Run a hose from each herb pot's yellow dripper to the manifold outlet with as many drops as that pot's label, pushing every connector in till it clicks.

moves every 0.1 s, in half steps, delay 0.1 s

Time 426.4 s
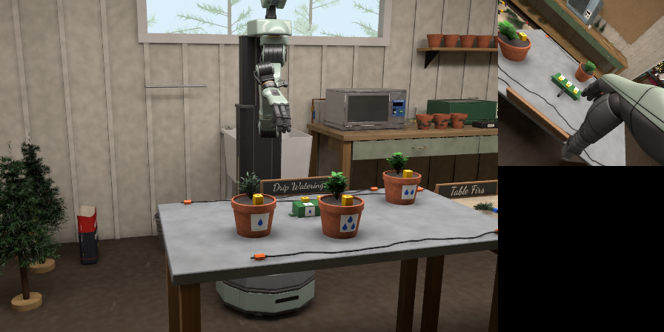C512 R533563729500600500536500407115t519487648i527625649m505626650r484626645e526574807

hold
Rm500498500
Ri497500500m500477498r500488501
Ri495500500m501448482r500451492
Ri493500499m502436455r502430465
Rm502453450r503440438
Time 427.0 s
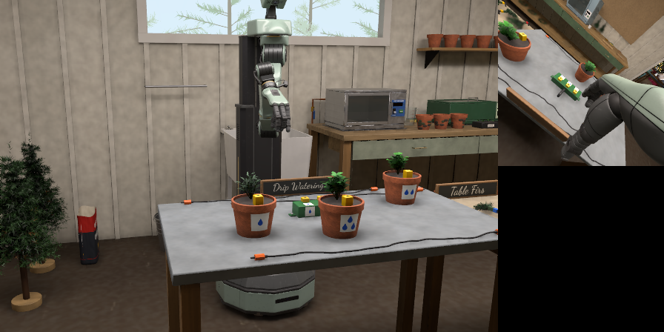C512 R533563729500600500536500407098t519487648i524624649m506586640r483592643e526574807

Rm502480464r504472445
hold
Rm500498492r500500491
Ri500501500m500499494r500500497
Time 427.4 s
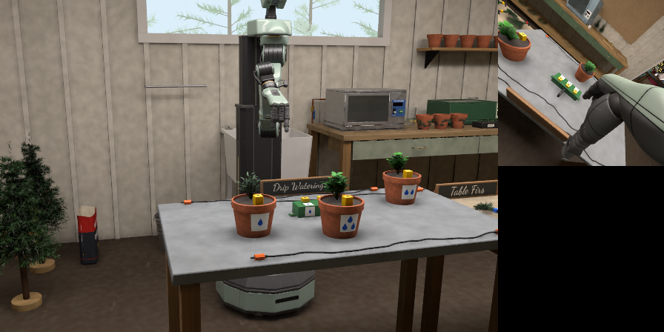C512 R533563729500600500536500407080t520487647i520621650m508553595r487548582e526574807

R496506496t500503501i500497500m500500496
R491514487t500507501i500494500
R480528474498502504500t500510501i500491500
R469544462495502510500t500511500i500490500
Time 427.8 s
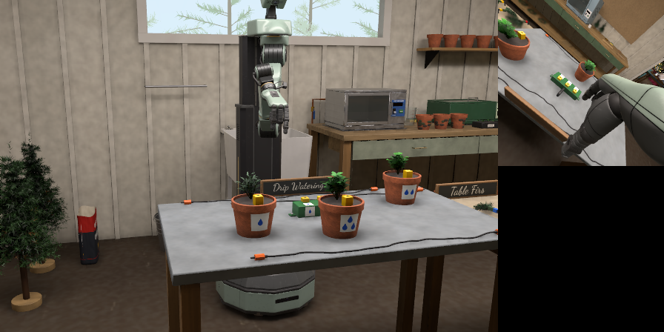C512 R532565727500600500536500407072t520492649i520616650m508552590r487548580e525574807

R460558451493504516500t500510500i500490500
R456568445490506521500t500510500i500489500
R454572442488508527500t500511500i500489500
R454572442488508529500t500511500i500489500
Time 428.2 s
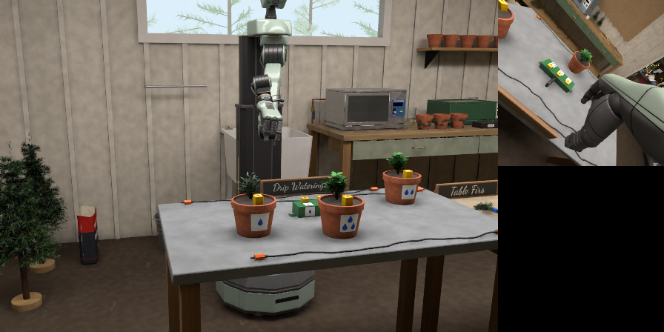C512 R522578716487599495533500405053t520505649i520602650m508553590r487548580e526576810

R454574444488508529500t500511500i500489500
R452574444486508529500t500510500i500489500
R452576444486508529500t500510500i500489500
R452578448486508529500t500510500i500489500
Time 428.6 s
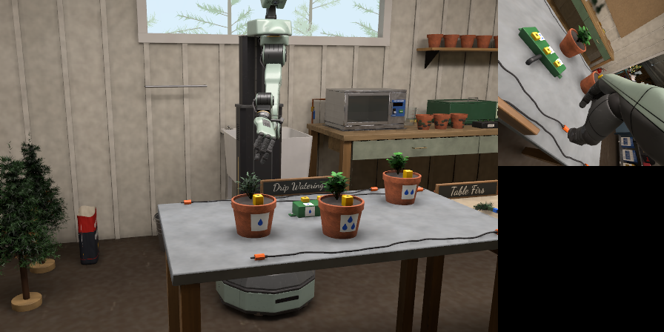C512 R511594703467594489527498404033t520518649i520588650m508553590r487548580e528578813

R453578452486506529500t500510500i500495500
R453576456486506527500t500510500i500496500
R459568465488506523500t500504499i501492499m500500499
R466556473491504517500t501517495i503478494m500500496r500500497
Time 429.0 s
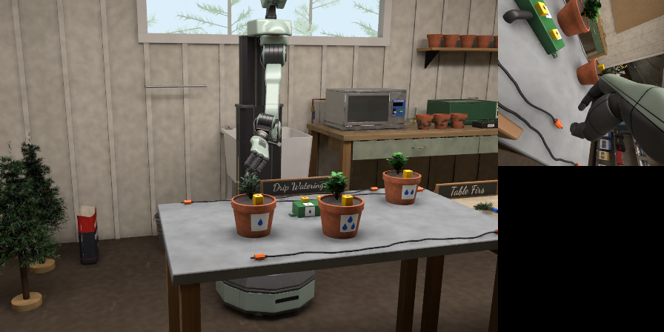C512 R500610693448584484522495403017t520530649i520581650m508553590r487548580e528578814

R475540484493502510500t500501500i500501500m500500501r499500500
R486522493t500504500i500500499m500500501
R494510498498500502500t499494502i498512503m500500502r500500502
hold
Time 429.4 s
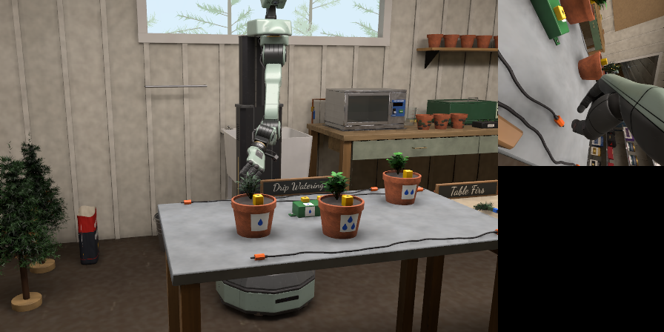C512 R495618689443580482521493402008t520536648i521573648m508553590r486548579e528578814

R500502500
hold
Ri500501500
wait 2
R498502500
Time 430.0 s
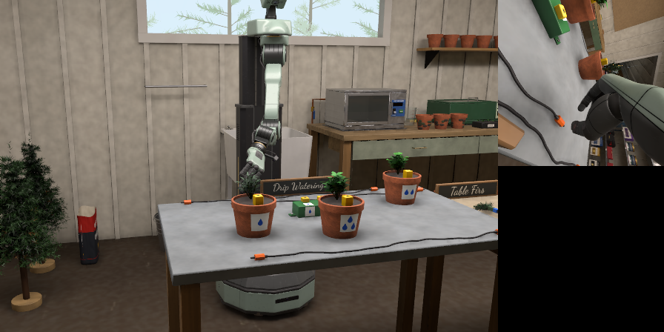C512 R495618689443580482521493403013t519533648i521579650m508553590r487548580e528578814

R496512500
R494524500
R490542501
R486554501500502500500
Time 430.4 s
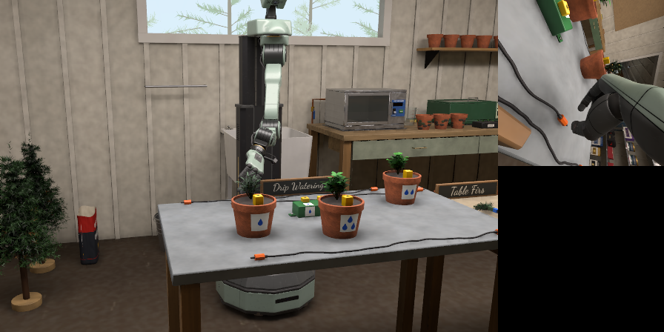C512 R494622689443580482521493402013t519533648i521579650m508553590r487548580e528578814

R488552501
R494540500
R496528500
R498516500
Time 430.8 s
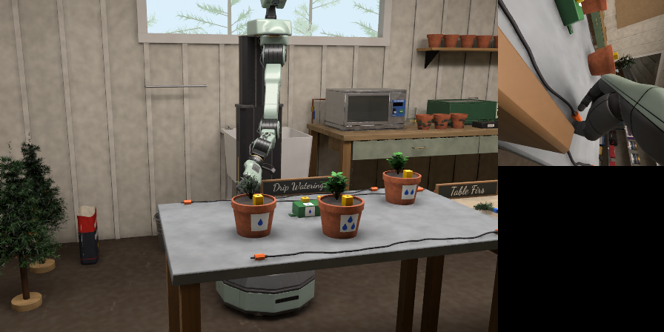C512 R492632689443580482520493402013t519533648i521579650m508553590r487548580e527578813

R498510502
R498508500500500500500t503499501
Rt504499501
Rt505499501
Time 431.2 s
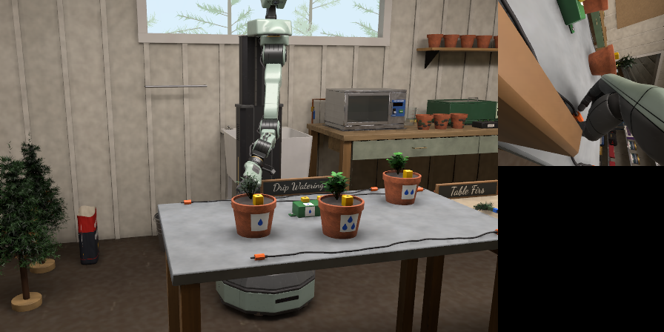C512 R492633689442580482520493402013t516533648i521579650m508553590r487548580e527577813

R498508502t504500501i500499500
R496506502t503504500i500495500
R496504504
R496504502t502505500i500495500
Ri500495500
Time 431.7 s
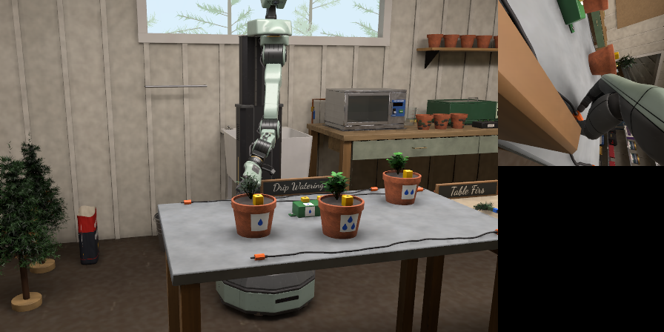C512 R491632689442580483520493402009t517536648i521575650m508553589r487548580e527578813

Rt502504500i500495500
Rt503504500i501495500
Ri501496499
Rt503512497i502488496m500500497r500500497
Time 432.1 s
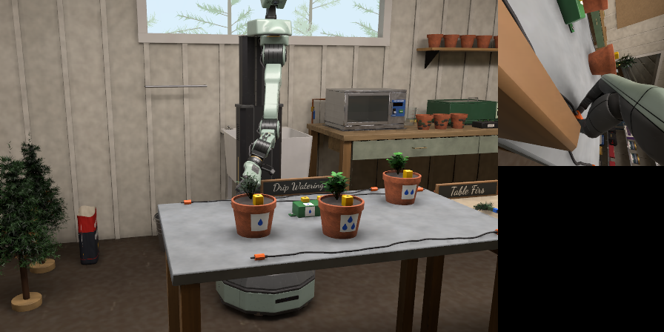C512 R491632689442580482520493402005t517538649i521572651m508553589r487548580e527578813

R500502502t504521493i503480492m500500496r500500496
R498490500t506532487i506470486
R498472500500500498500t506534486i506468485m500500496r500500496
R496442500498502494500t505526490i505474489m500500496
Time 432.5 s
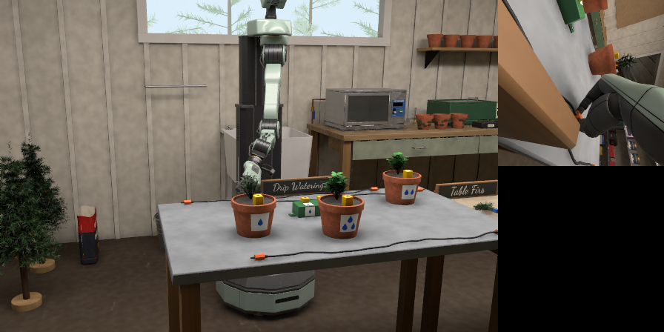C512 R491632689442580482520493402002t517540648i521569650m508553586r487548576e527578813

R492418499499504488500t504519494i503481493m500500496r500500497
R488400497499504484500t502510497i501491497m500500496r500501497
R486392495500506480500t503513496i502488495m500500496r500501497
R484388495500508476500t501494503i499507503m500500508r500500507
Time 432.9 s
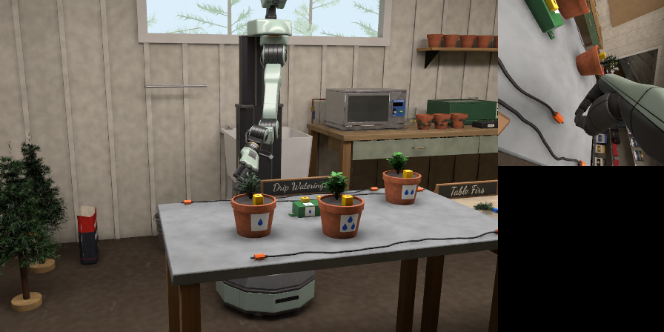C512 R490616689448584483517490402000t518548646i523561648m508553581r487549572e525577812

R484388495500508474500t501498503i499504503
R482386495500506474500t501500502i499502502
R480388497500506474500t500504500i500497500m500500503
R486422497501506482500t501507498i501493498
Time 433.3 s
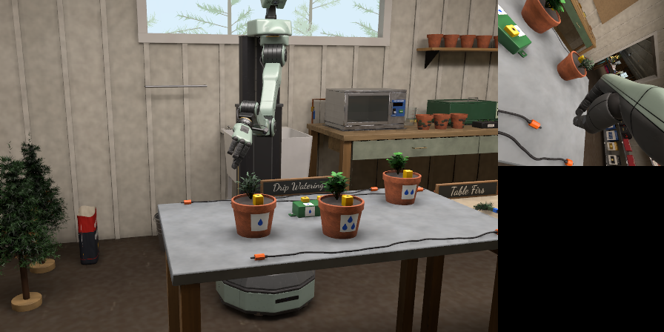C512 R487592688464592484511487401000t519545649i522565651m508553589r487549579e520572805

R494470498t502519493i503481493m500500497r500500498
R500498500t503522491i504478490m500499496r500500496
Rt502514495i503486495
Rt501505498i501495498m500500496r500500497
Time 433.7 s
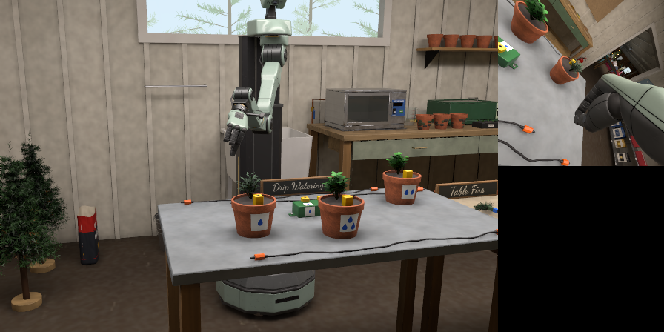C512 R485582688471595485507487401000t519549648i522561650m508552587r487549577e517568800

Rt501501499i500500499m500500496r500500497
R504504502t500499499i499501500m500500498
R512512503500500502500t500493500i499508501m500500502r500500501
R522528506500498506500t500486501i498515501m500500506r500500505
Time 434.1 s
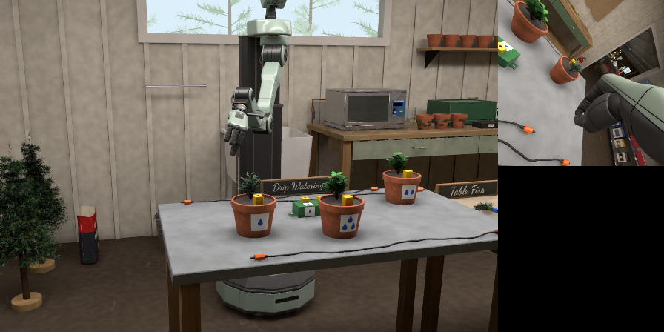C512 R486582688471595485507487401000t519548648i523563650m508552583r487549573e517569801

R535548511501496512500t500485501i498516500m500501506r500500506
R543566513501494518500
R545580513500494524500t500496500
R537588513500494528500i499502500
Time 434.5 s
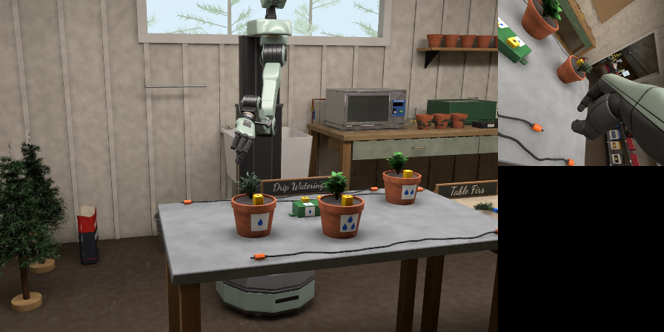C512 R492592690463592485511488401014t519533649i521579650m508553589r487549579e522573806

R523590510500492528500
R510582505500492524500
R500568502501494518500
R494546500501498512500
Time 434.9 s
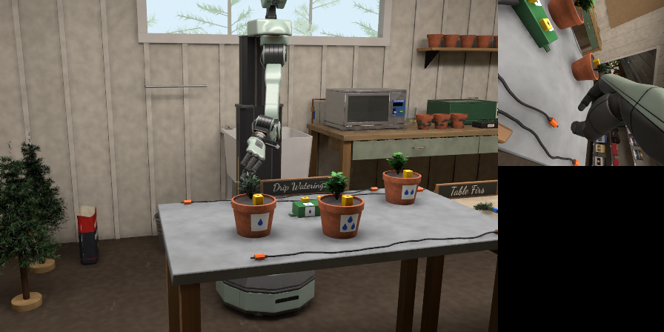C512 R497610692447583483518491402015t519532649i520581650m508553589r487549579e528579815

R494526500
R496512500
R498504500500498500500
hold
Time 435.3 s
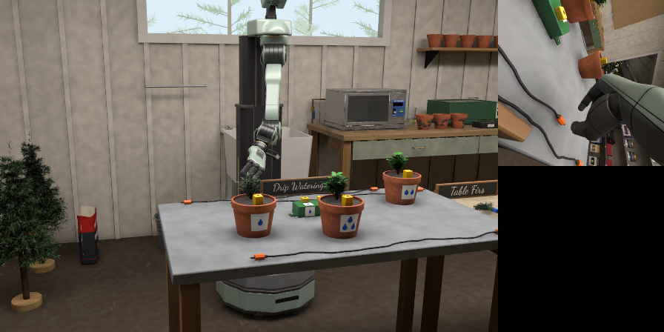C512 R496617692442580483519493402015t519532649i520581650m508553589r487549579e529579816

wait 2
Rt501501500
hold
Rt500501500
hold
R498506500
R494518498
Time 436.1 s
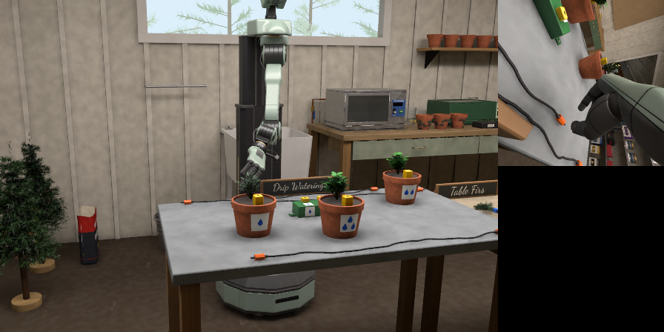C512 R496617692442580482520493402014t519533649i520581650m508553589r487549579e529579816

R488534495
R482548493
R482552495498498500500
R488546495
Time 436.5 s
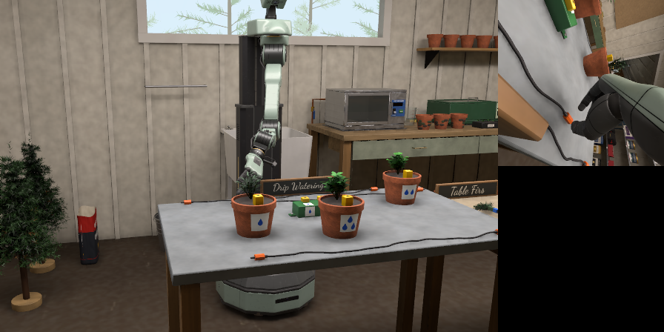C512 R492626691442580483520493402014t519533649i520581650m508553589r487549579e528579815

R494534498
R496520500
R498512500
hold
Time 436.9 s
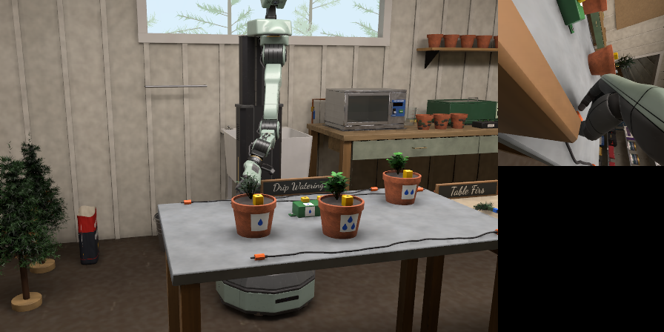C512 R491632690442580482521492402014t518533648i520581650m508553589r487549579e527578814

Rt502499500
hold
Rt503499501
R500504502t502503501i500496500
Rt502504500i500495500
R500504504t502505500i501495500
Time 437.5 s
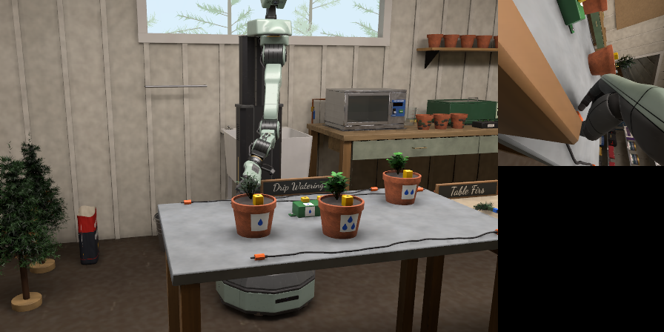C512 R491632690442580482521492402014t518533649i520580650m508553589r487549579e527578814

Rt502506500i501495500
R500502500i501495500
Rt502506500i500495500
Rt502506500i500495500
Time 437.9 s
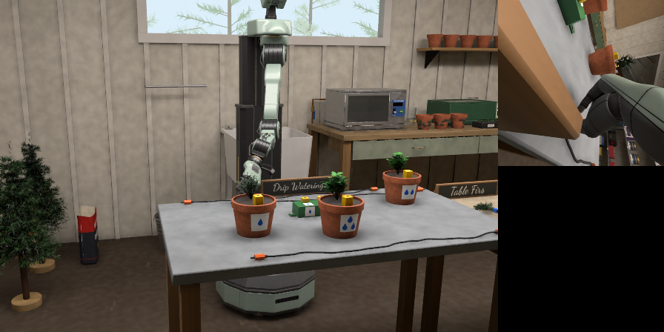C512 R491632690442580482521492402006t517538649i521574651m508553589r487549579e527578815

Rt502505499i500496499
Rt503513496i502488496m500500497r500500498
R500500500t504523491i504478490m500500496r500500496
R500496500t505532486i506469485
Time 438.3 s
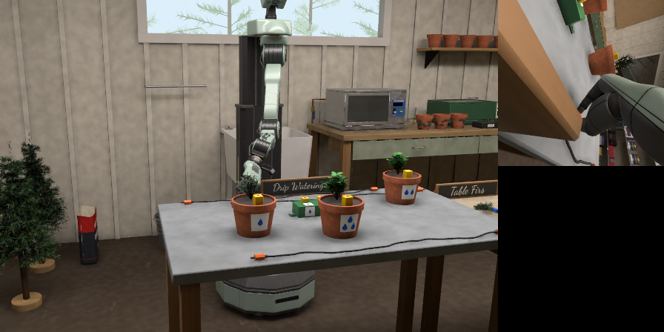C512 R491632690442580482521492402003t518539649i521571651m508553589r487549579e527578814

R500486500t505529488i505472487m500500496r500500497
R500478500t504522492i504480492m500500496r500500497
R500472500t503514496i501486495m500500496r500500497
R500466500m500500496r500500497
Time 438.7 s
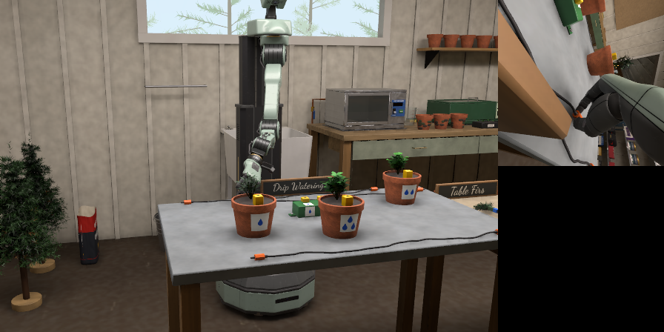C512 R491630690442580482521492402001t518541648i524570650m508553583r487549574e527579815

R500468500m500500496r500501497
R500476500r500501497
R500486500m500500497r500501497
R500494500
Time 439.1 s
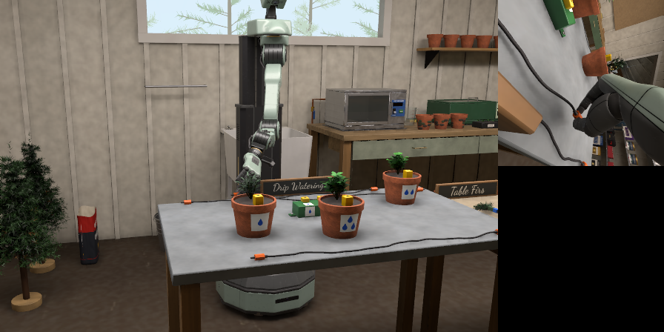C512 R491623690442580481521492402002t518540648i521570650m508553579r487550571e527579815

R500498500m500501498r500501498
hold
hold
R500486500t503516495r500501499
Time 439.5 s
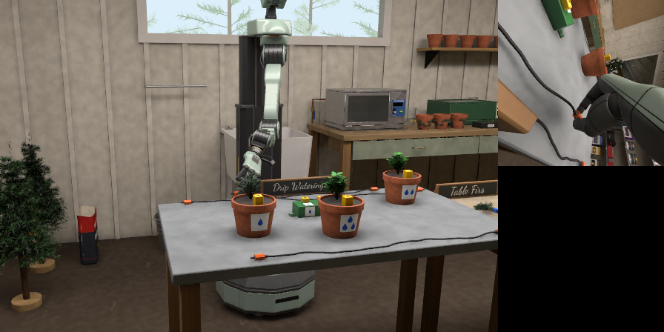C512 R491623690442580482521492402003t518540648i521570650m508554576r487551568e527579815

R498468500500500498500
R496442500500502494500
R492420499501504490500
R490402497499506482500t504518494i503483494
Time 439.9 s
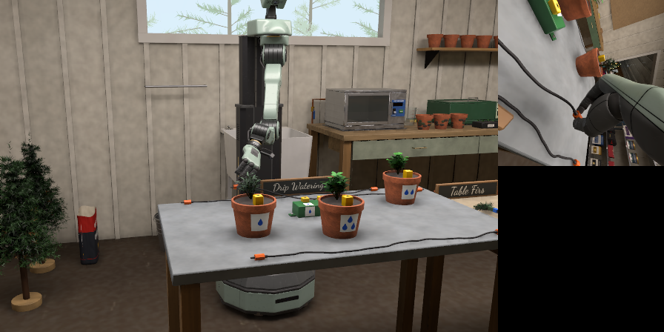C512 R491613690445581482520492402003t518540648i521570650m508554576r487552567e527578814

R488394497500506478500t504522493i503480493
R486390495500506476500t504525491i504477491
R484390497500506474500t505528490i505474489
R484388497500508474500t506531487i506471486
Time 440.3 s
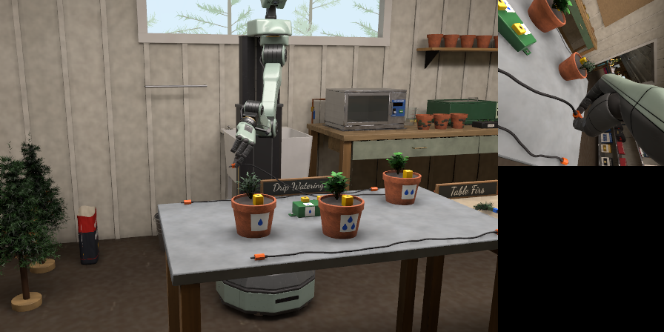C512 R489591690458589483514488402002t518540648i521570650m508554576r487552567e523574808

R482390497500508474500t506534485i506468484
R482390497500506474500
R482390497500506474500i506468485
R482390495498508474500t506533486
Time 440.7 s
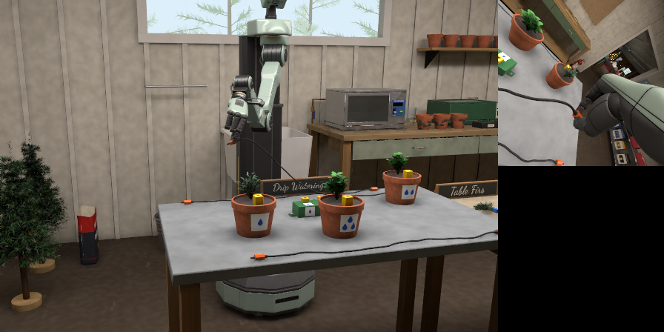C512 R486567689475596484507485401001t517541648i523570650m508554576r487552567e515566797

R482390495498508474500
R482392497500506474500t507530488i505470486
R484394497500506474500t506527489i504473488m500500499
R496408494500506474500t505520493i503480492m500500498r500501499
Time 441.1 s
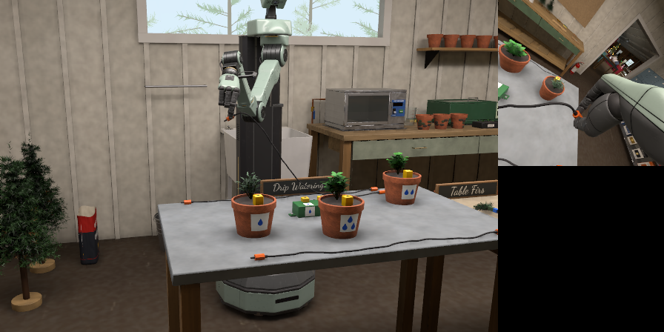C512 R483543688493599484498484401002t517541648i521570650m508554576r487552567e506553786

R513428491498506474500t504515496i502485495
R541464485498506474500m500501500
R564498479500508476500m500500501r500499501
R578528474500508476500
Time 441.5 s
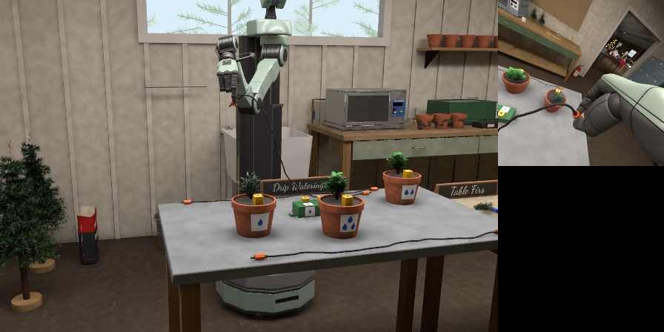C512 R489531686512598483490485402003t517540649i521570650m508555575r487553566e501543780

R582550472498506474500
R580564474498506474500t505520493i503482493
R576568476498506476500t505518494i503484494
R574572477498506476500t505522492i504480492
